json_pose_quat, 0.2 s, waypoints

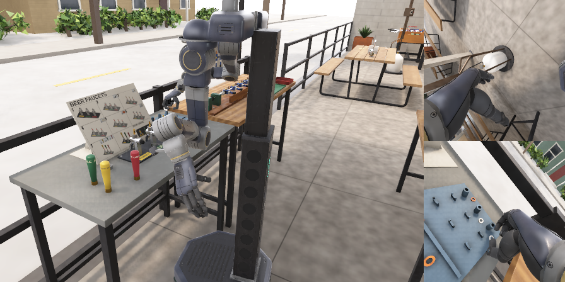R 507 -496 41, -3 0 -100, 99 16 -3, 11, tips 17 29 107, 17 65 108, 6 43 74, -10 40 66, -21 39 59. L -29 461 139, -58 -43 -69, 5 -87 49, 96, tips 15 12 123, 21 -106 124, 4 -106 125, -13 -107 122, -28 -104 102. Base. Camera -269 1202 682, 26 -87 -42, -96 -30 3
{"right": {"position": [0.507, -0.496, 0.041], "rotation": [0.014, -0.650, -0.760, 0.010], "gripper": 0.011, "thumb": [0.017, 0.029, 0.107], "index": [0.017, 0.065, 0.108], "middle": [0.006, 0.043, 0.074], "ring": [-0.010, 0.040, 0.066], "little": [-0.021, 0.039, 0.059]}, "left": {"position": [-0.029, 0.461, 0.139], "rotation": [0.251, 0.918, -0.056, -0.303], "gripper": 0.096, "thumb": [0.015, 0.012, 0.123], "index": [0.021, -0.106, 0.124], "middle": [0.004, -0.106, 0.125], "ring": [-0.013, -0.107, 0.122], "little": [-0.028, -0.104, 0.102]}, "base": [0.000, 0.000, 0.000]}

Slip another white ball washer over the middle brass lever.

{"right": {"position": [0.508, -0.502, 0.032], "rotation": [0.014, -0.653, -0.757, 0.010], "middle": [0.006, 0.044, 0.075], "ring": [-0.010, 0.040, 0.065]}, "left": {"position": [-0.028, 0.462, 0.139]}}
